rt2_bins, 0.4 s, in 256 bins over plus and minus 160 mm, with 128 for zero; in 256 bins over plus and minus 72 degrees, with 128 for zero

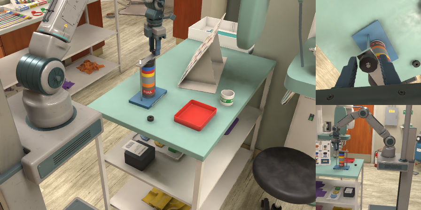R 628 -43 221, 0 0 -100, -42 -91 0, 38. Base. Camera -455 -750 820, 69 44 -57, 54 -84 0

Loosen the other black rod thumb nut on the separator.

0 128 128 129 128 128 42 168 128 128 128
